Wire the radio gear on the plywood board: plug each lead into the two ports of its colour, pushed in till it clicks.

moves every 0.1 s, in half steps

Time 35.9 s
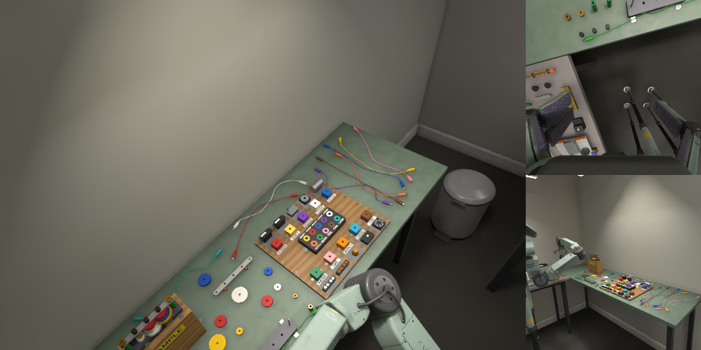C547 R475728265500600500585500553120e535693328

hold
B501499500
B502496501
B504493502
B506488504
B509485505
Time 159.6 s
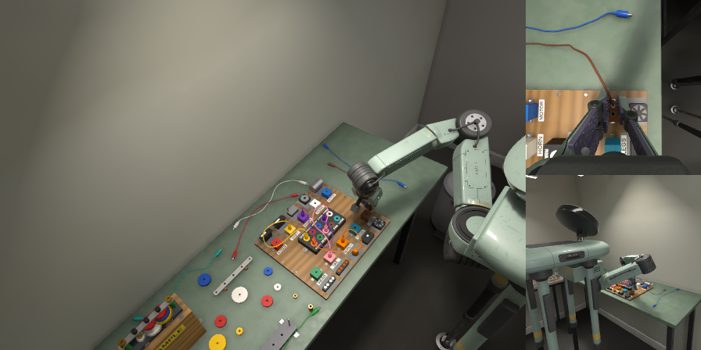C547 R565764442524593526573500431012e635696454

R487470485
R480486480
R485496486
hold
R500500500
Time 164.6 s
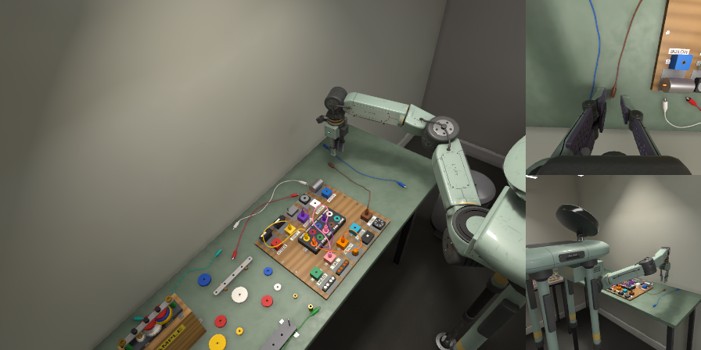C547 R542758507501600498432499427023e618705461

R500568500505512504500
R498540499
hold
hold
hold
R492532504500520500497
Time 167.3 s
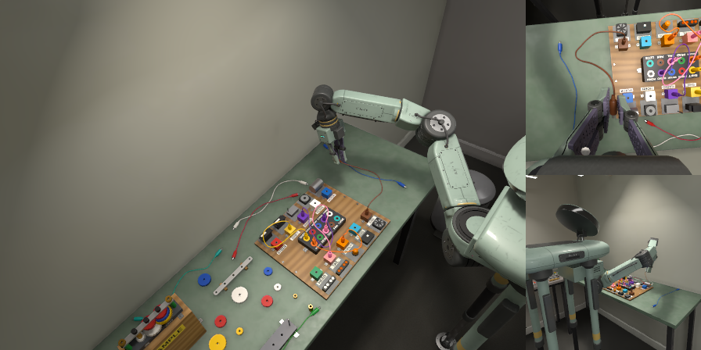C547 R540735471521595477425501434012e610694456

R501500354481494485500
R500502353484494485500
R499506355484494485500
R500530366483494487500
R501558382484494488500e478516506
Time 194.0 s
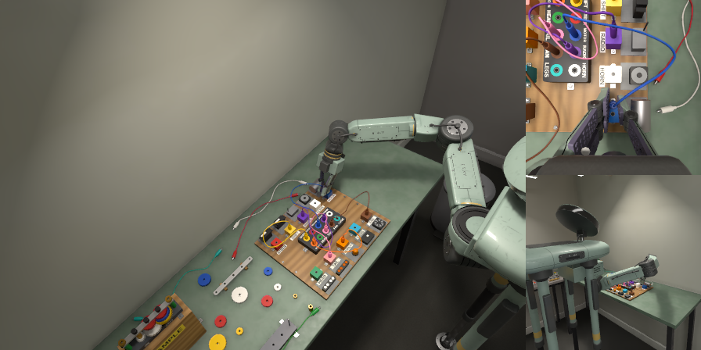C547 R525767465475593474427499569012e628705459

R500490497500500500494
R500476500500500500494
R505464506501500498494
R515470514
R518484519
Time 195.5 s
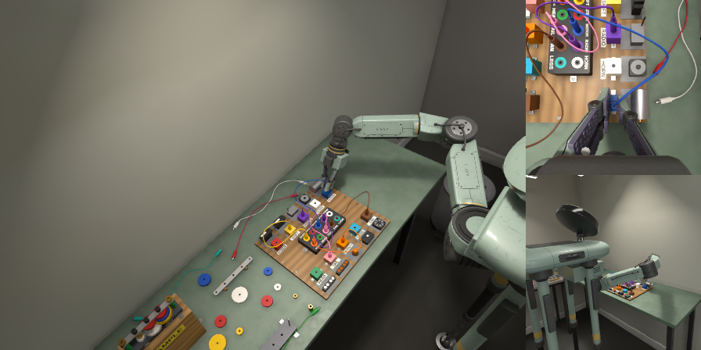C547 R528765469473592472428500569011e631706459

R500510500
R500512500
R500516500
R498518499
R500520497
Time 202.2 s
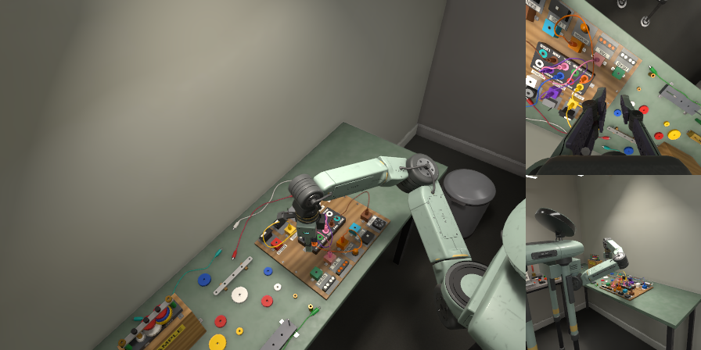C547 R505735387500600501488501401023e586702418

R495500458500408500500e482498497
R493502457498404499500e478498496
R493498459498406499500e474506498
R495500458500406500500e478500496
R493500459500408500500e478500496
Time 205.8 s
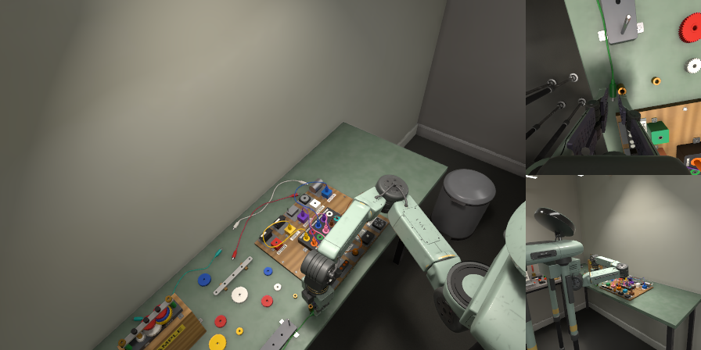C547 R507773355497600500442498582018e570726421

hold
R505548496497500490500
R509546492
R497504500500500500500
R495504504500500500505
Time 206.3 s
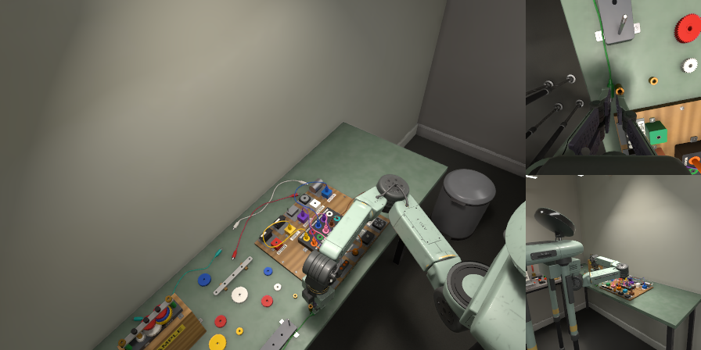C547 R507773356495600501443496582009e571725421

hold
hold
hold
hold
R500502500500500497500
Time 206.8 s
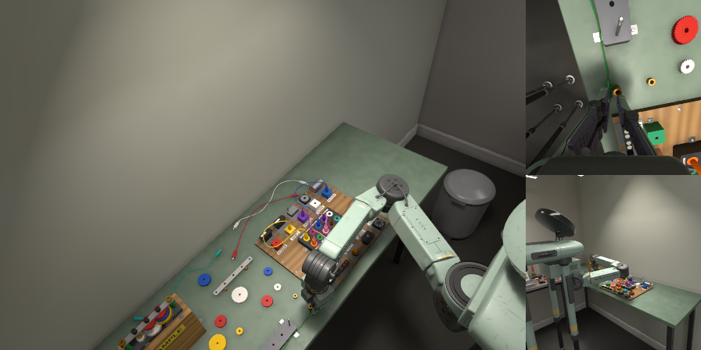C547 R506773356494600501443495582013e571725421

R500500500
R499498502
R499496502
R500492500500500500510
R498486499
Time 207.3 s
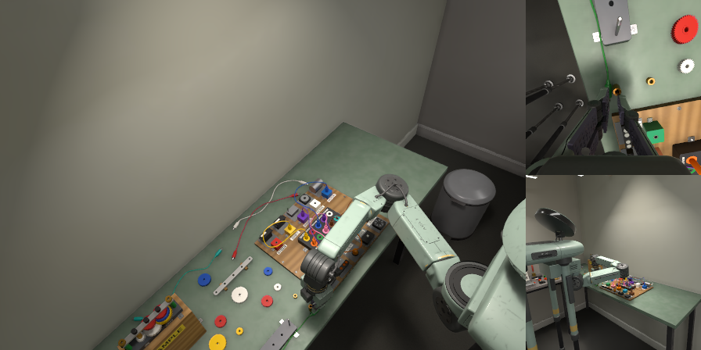C547 R506773357495600501443496582014e571725421

R500482500
R500480500499500494500
R500478500499498489500
R500484500499498489500
R500494500
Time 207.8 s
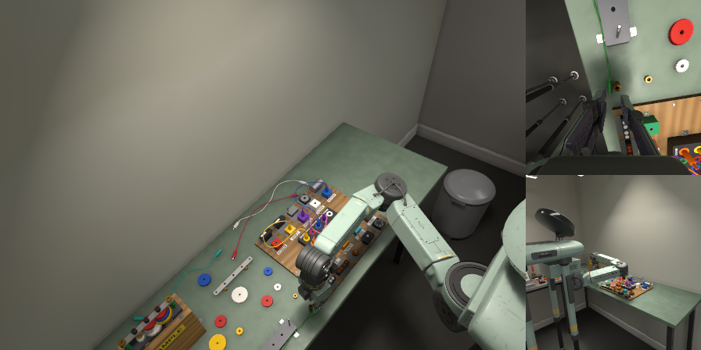C547 R506768356500600500442500581024e568722420

hold
hold
R508504496499500502495
R513510493
R512514494
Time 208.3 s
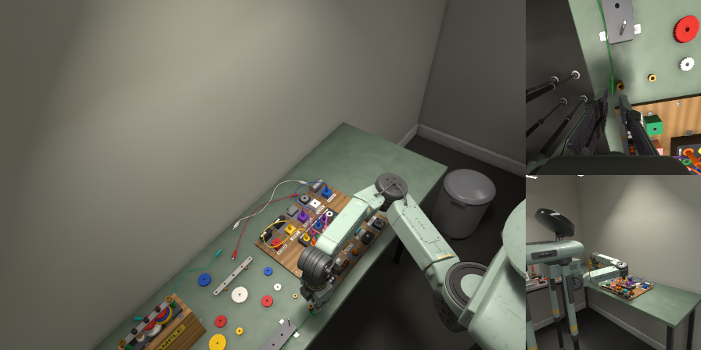C547 R507769356500600500442500581019e569723420

R504518498
R500526500
R500532500
R500534500
R500530500
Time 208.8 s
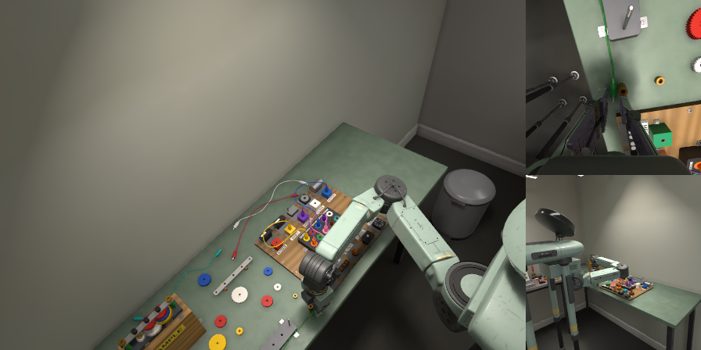C547 R508776356500600500442500581019e569726420

R501526498
R500518500
R500510500
hold
hold
R500500500500500500491
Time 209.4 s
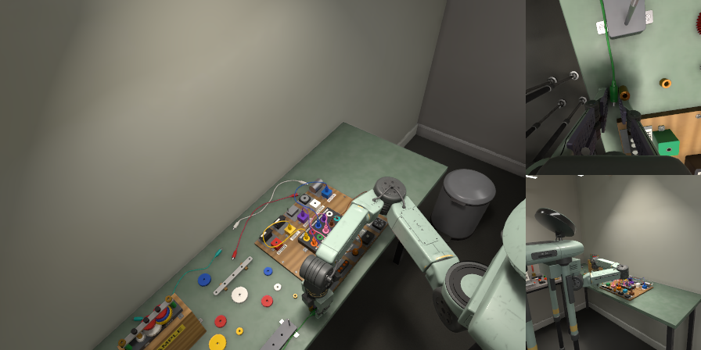C547 R508779355500600500442500581019e570728421

hold
hold
hold
hold
R506500502
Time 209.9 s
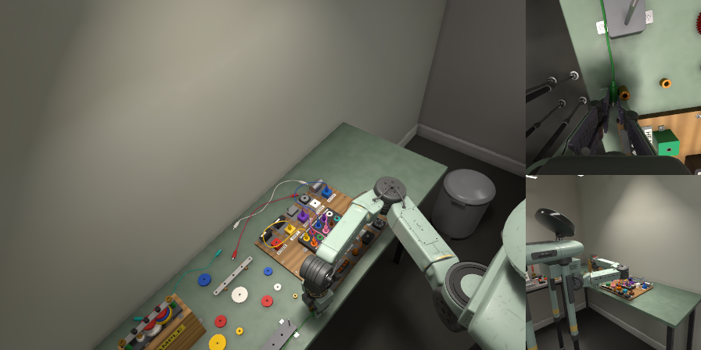C547 R508779355500600500442500581012e570728421

R513500503
R525500504
R529500505
R526500505
R520500503500500500506
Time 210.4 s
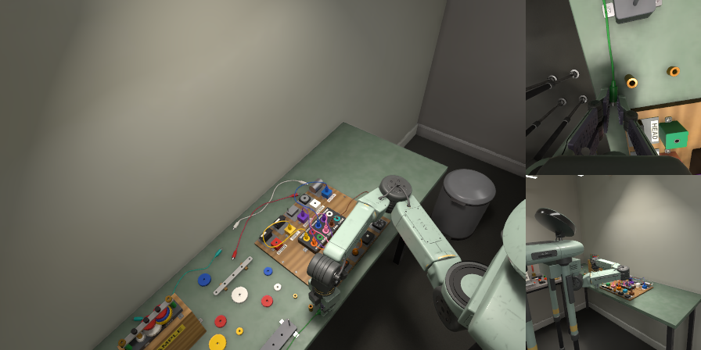C547 R513779357500600500442500581012e575728422

hold
hold
hold
hold
hold
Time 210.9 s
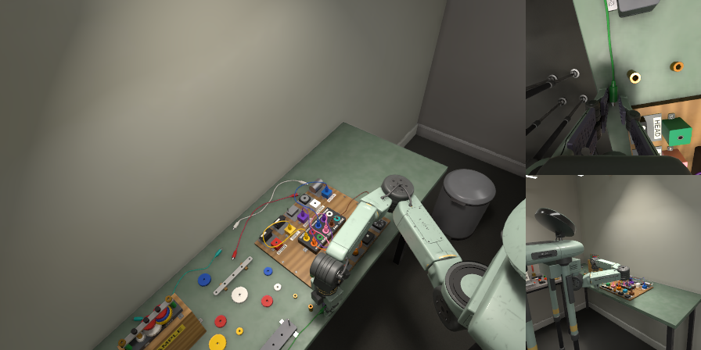C547 R515779357500600500442500581018e576728422

hold
R494500495
R487500490
R481500485
R478500486
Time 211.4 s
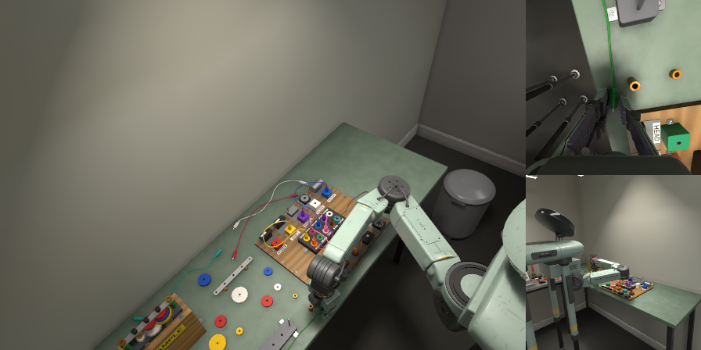C547 R512779355500600500442500581018e573728422

R481500488
R488500493
R495500496
hold
hold
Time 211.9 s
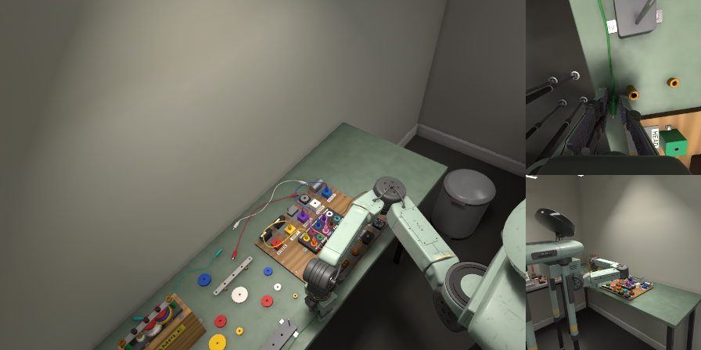C547 R510779353500600500442500581018e569728421

R500500500500500500491
hold
hold
hold
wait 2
R500464500500506500500
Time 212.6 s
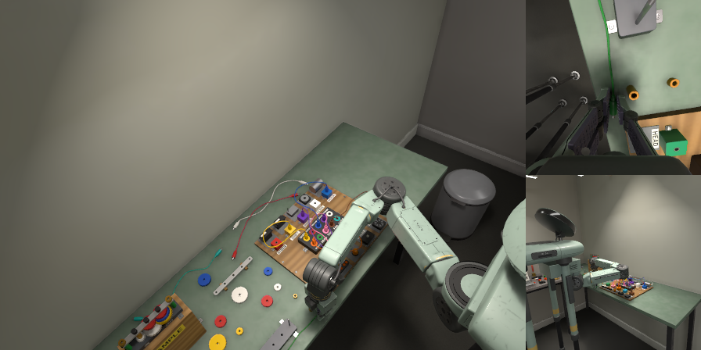C547 R510779353500600500442500581012e569728421

R495426496500510500500
R479398481499510502500
R462392461500508500500
R443400440
R429410425500500500500
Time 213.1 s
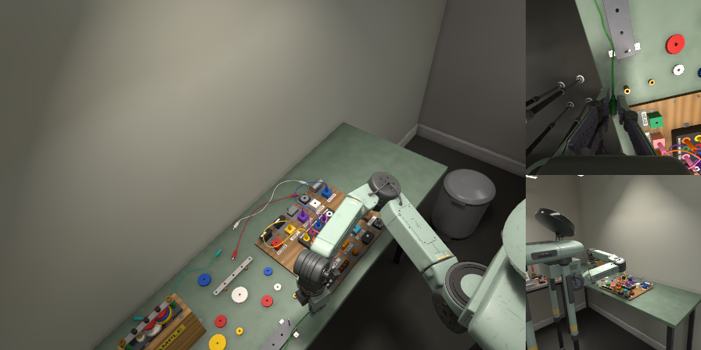C547 R503756346500600500448500585012e559714414

R424422418
R421424416
R422426417499502502500
R428428419498508503500
R434430421495514506500
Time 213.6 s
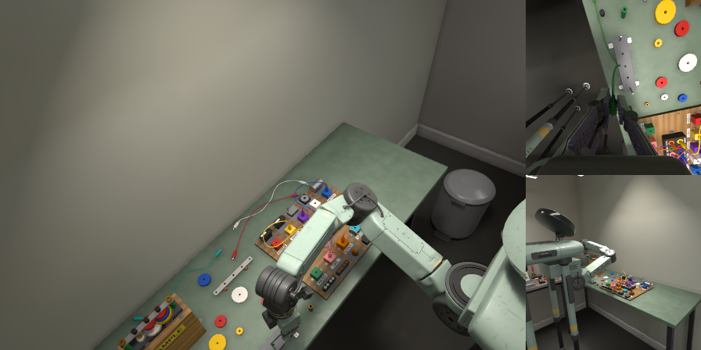C547 R483736325500600499449501586012e537701394

R438428424491518508500
R442428425486520512500
R446428423482522517500
R452428422477524520500
R456424423474524523500e483494467
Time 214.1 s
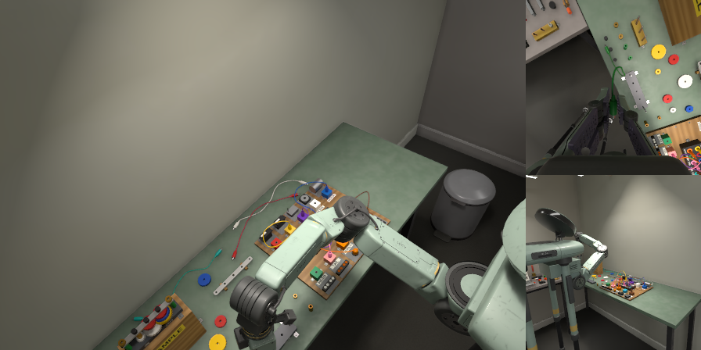C547 R469717305488598487465508593012e529693377

R467414429466520527500e489500484
R477404434460516532500e493512502
R486388446452512536500e498524519
R493376454445506538500e502528530
R493368467443500534500e507524531
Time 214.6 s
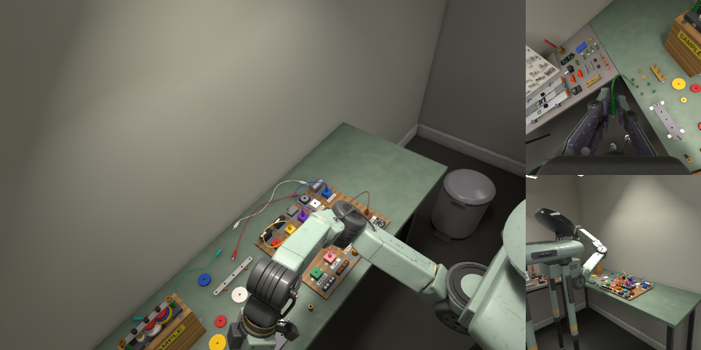C547 R464691289460581456471535589012e527695377

R496362476444498530500e504518524
R500356487449494524500e501512511
R509358502455492516500
R522370530461486508500
R536386558463482502500
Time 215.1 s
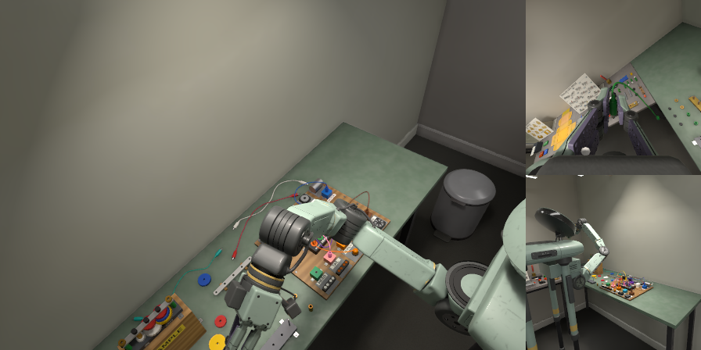C547 R466656287453548426459562567012e528696379

R551422590471482495500
R564454610477484490500
R572480616487488487500
R575494616491494485500
R576500614493498482500
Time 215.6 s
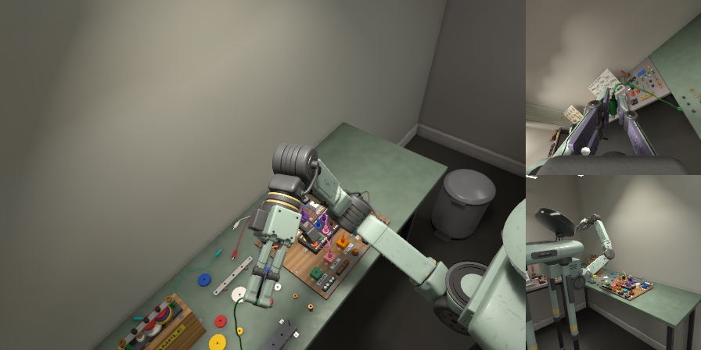C547 R481644313466537414458576549012e534702391

R577504616493502482500
R576504614495506481500
R575504612495508481500
R575502606495512481500
R575502606493516482500
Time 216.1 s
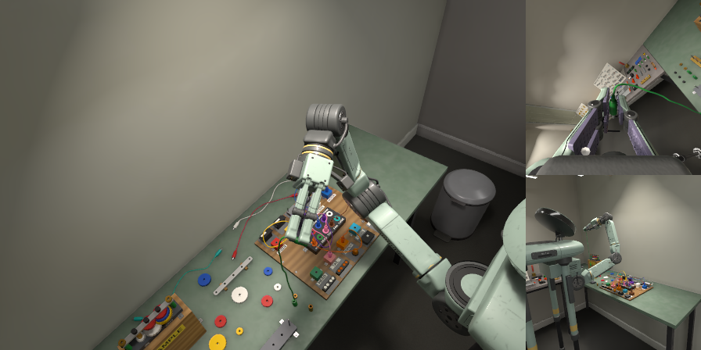C547 R500644342466537413474585546012e549707406

R575502606493520482500
R571502601493524482500
R571502595493532482500
R569502591492538484500
R565502589491546485500
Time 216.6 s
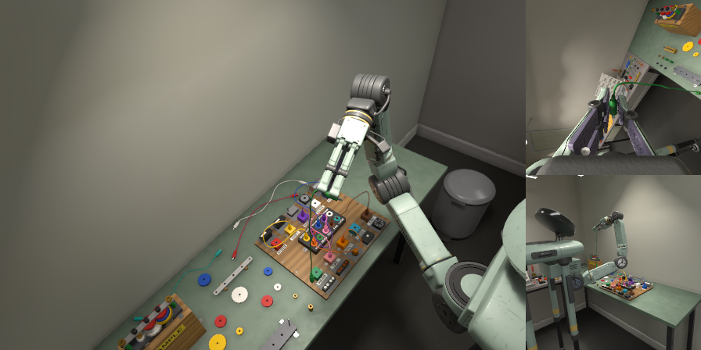C547 R519644368451537421498590543012e570710418

R559500587493550487500
R560500589490550487500
R560500592489546489500
R560502599487542487500
R557500602485538486500e608492495
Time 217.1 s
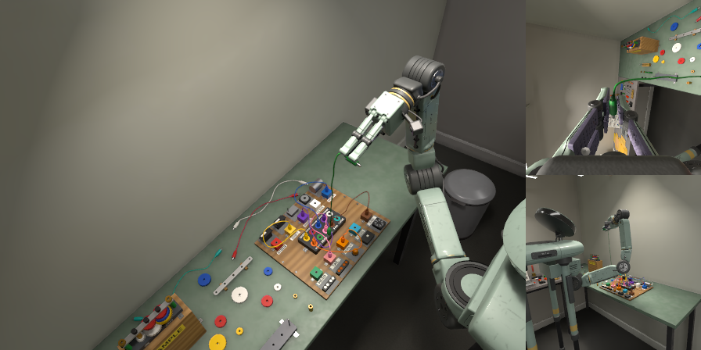C547 R535645392426537444525592529012e596711422

R557500602485542491500e611490490
R553500594488546493500e597494486
R533500559492532497500
R510500520
R498500503501502498500
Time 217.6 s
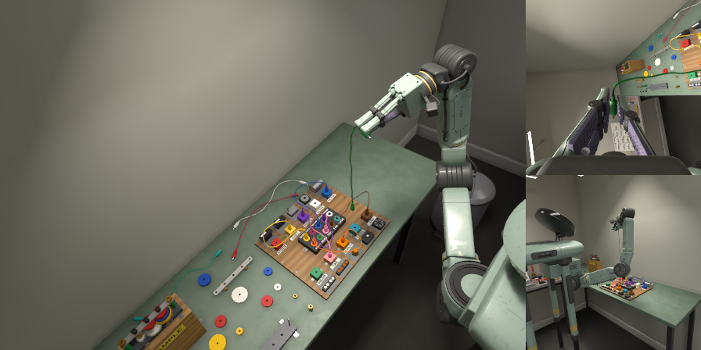C547 R545644410415537463535593512012e615710420

hold
hold
hold
R516500538494524498500
R536500578487548497500
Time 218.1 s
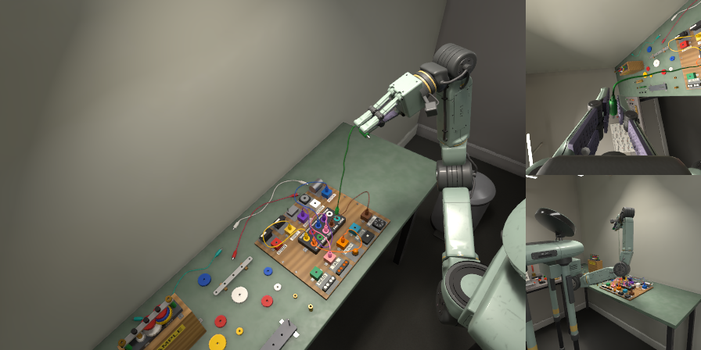C547 R545645412414538467537592509012e617709420

R552498606484560498500
R550500612484560498500
R547502615486558499500
R547504612486558499500
R542514609487560497500
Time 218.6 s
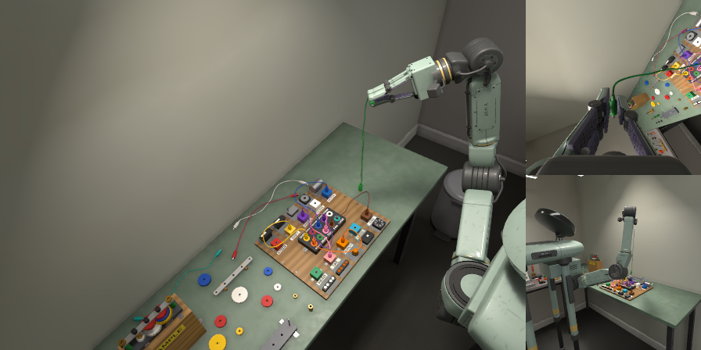C547 R558645441408538509535591476012e633708414

R534532600491560493500
R525564588495558484500
R518596575498554473500
R503620548502542461500
R489634524505534451500e523512490
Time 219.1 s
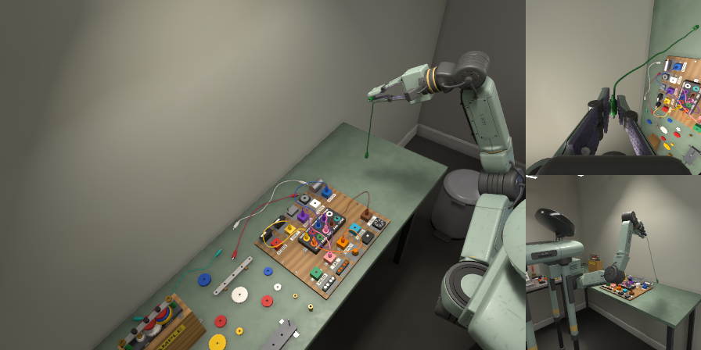C547 R564663461430553547535583457012e644710409

R478640508501530437500e502486494
R474640500495530428500e478456498
R471640498486530423500
R472634494480526424500
R474626485478522427500e421434510
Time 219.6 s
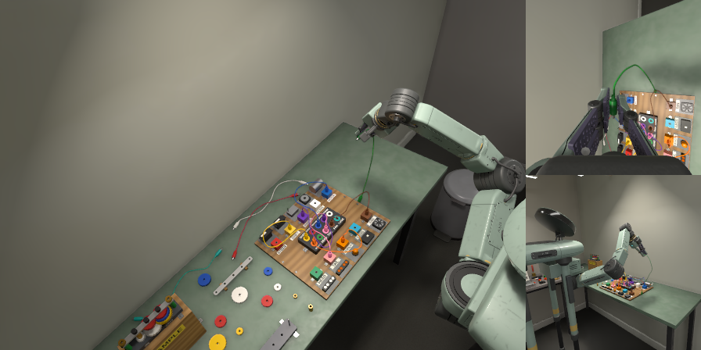C547 R557699462487583554564549441012e637700409

R473614476479514436500e419438506
R467598464483508447500
R459586455487504457500
R451584449491502465500
R451586452494502472500
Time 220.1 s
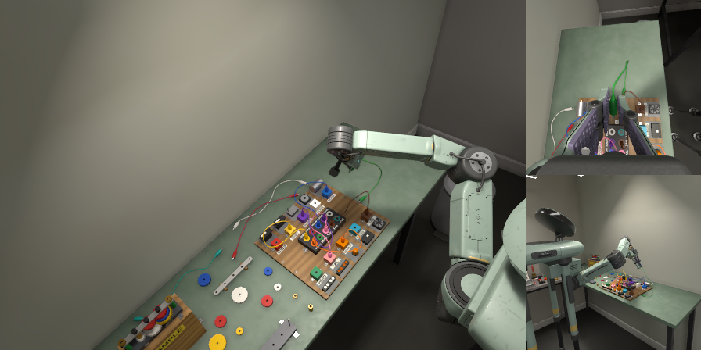C547 R548725453530585543572509431012e617692412

R456596459496500479500
R464604467497500488500
R474614475
R485612486500500500500e486528515
R494592495e495506504
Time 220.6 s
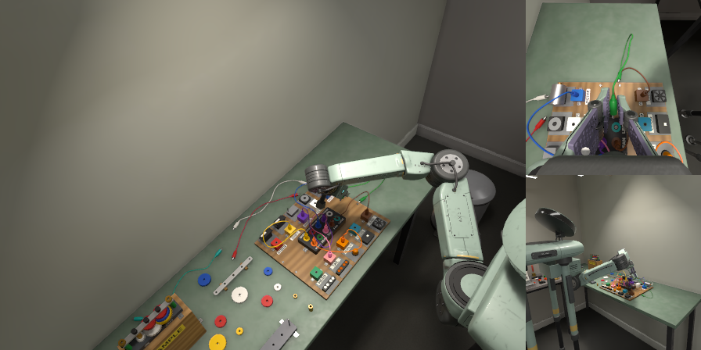C547 R540752445540582541572500431012e606699418

R498570499e496504502
R498538499
R500514500
hold
hold
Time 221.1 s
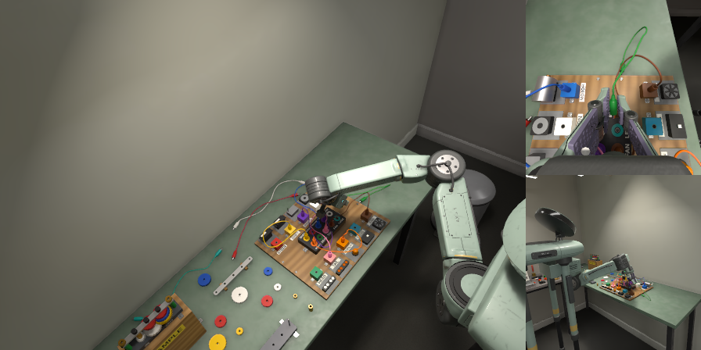C547 R540761445540582541572500431012e605700418

hold
hold
R502518501
R503536502
R502544504
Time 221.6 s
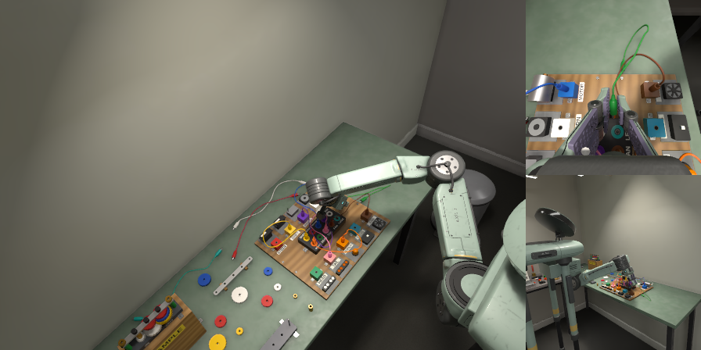C547 R540765445539582541572500431012e606702419

R499536502
R497518498
R493502492
R492490491496500502500
R490486490494500505500
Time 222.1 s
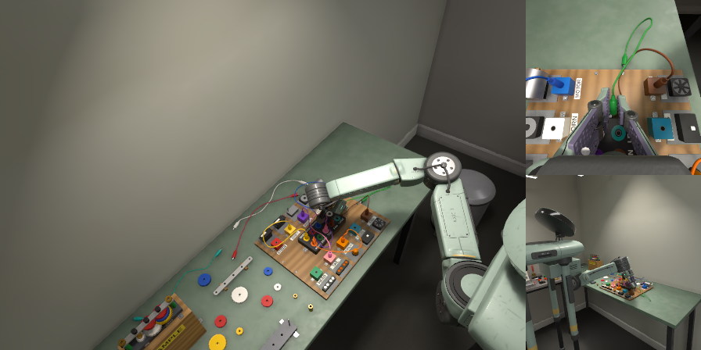C547 R539769445539582541572500431012e605704420

R490488490490500510500
R490492490487500513500
R492494491486500515500
R493496492483500515500
R495498496483500515500
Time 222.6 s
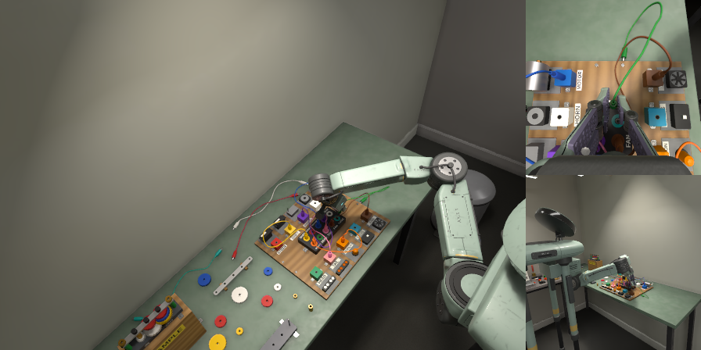C547 R537766442530590532572500431012e609705420

R497500498487500513500
R497500498491500508500
hold
R502496501
R503488502500500500490
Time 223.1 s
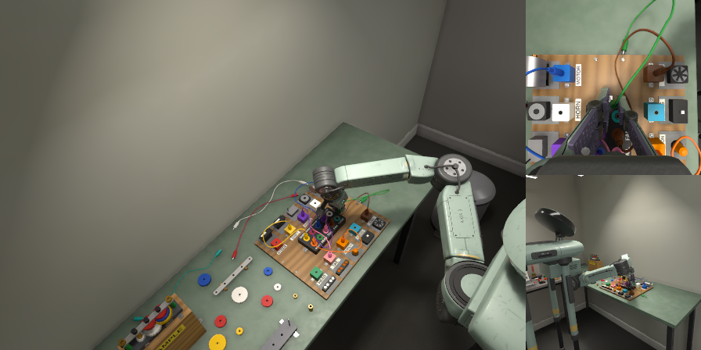C547 R537766442525593525572499431012e612707420

R503462502502498501500
R500434500
R493406492500496500500
R480396480498494499500
R457424451498492499500
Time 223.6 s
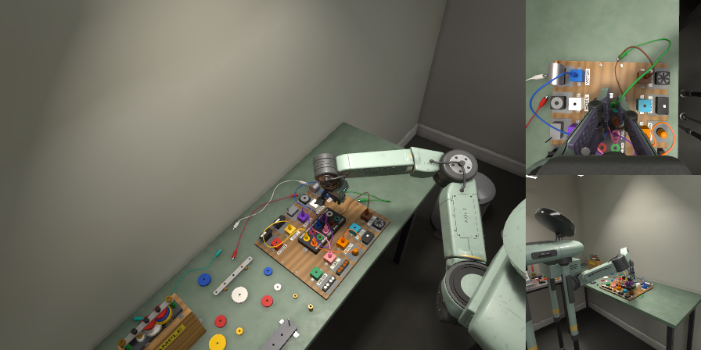C547 R536748441523594526574500433011e611698417

R433462423500490500500
R419494405500490500500
R423512407500492500500
R443544433500492500500
R468572463499494502500e468536516
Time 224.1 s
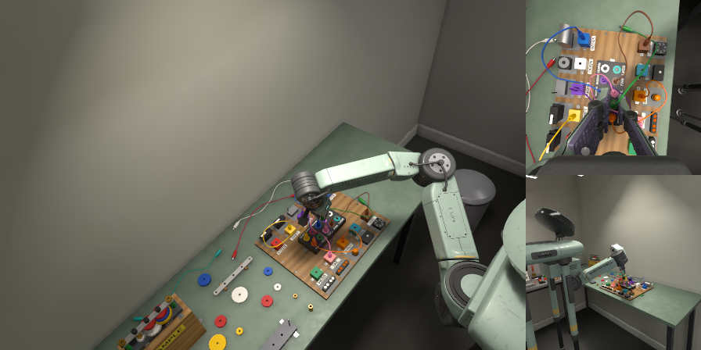C547 R518747420522593529579500439011e594695416

R487578485497496500500
R496562495499496502500
R500532500
hold
R500502500
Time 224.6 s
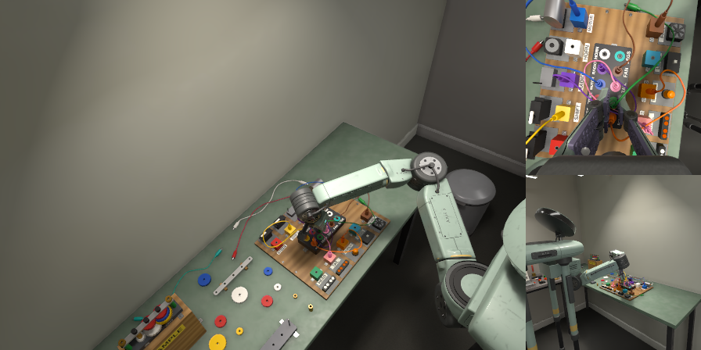C547 R517760418520594528581500441011e593701419

R500500500
hold
R500500500
R500508500497500500500
R498518499
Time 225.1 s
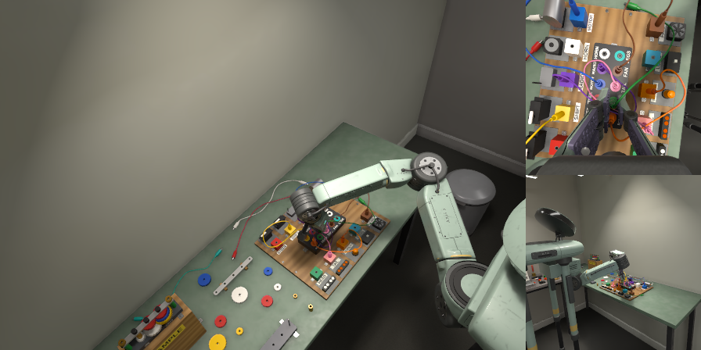C547 R517760418520594528581500441011e593702419

R498522499
R498522499499500502500
R500516500
R502512501
R500510500
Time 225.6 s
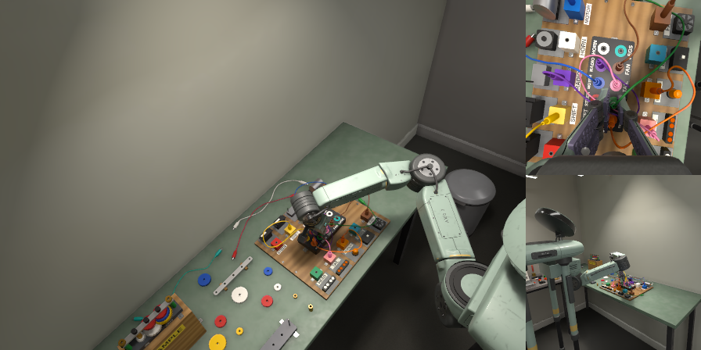C547 R516765418520594527581500441011e593704420

R500512500
R500516500
R502518501
R502520501
R502524501
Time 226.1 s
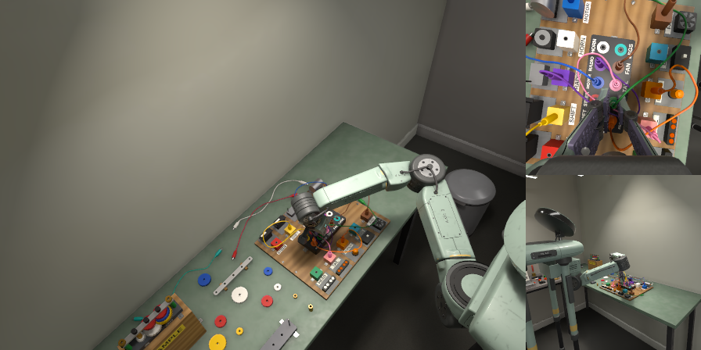C547 R516766418519594527581500441011e593705420

R500526503
R500526503
hold
hold
R502512501
